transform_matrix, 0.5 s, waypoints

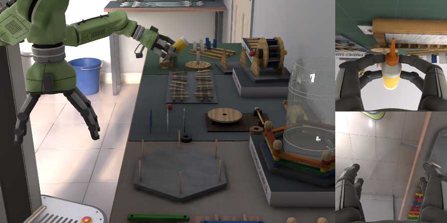R 461 -417 129, 0 0 -100, 89 45 0, 126, tips 18 -74 147, 18 74 147, -18 74 147, -18 -74 147. L 385 491 53, 82 31 -49, -35 94 0, 17, tips 19 18 130, 18 -16 130, -18 -24 130, -18 25 129. Base. Camera 951 -1079 503, -33 86 -39, 93 35 -1
right matrix: -0.454 0.891 0.001 0.461 0.891 0.454 -0.003 -0.417 -0.003 0.000 -1.000 0.129; gripper: 0.126; thumb: 0.018 -0.074 0.147; index: 0.018 0.074 0.147; middle: -0.018 0.074 0.147; ring: -0.018 -0.074 0.147
left matrix: -0.455 -0.349 0.819 0.385 -0.169 0.937 0.306 0.491 -0.874 0.001 -0.485 0.053; gripper: 0.017; thumb: 0.019 0.018 0.130; index: 0.018 -0.016 0.130; middle: -0.018 -0.024 0.130; ring: -0.018 0.025 0.129
base: 0.000 0.000 0.000

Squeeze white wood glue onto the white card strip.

right matrix: -0.454 0.891 0.002 0.461 0.891 0.454 -0.003 -0.417 -0.004 0.000 -1.000 0.129
left matrix: -0.456 -0.349 0.819 0.387 -0.168 0.937 0.305 0.488 -0.874 0.001 -0.486 0.077; gripper: 0.003; thumb: 0.019 0.014 0.128; index: 0.018 -0.007 0.126; middle: -0.018 -0.013 0.126; ring: -0.018 0.012 0.124
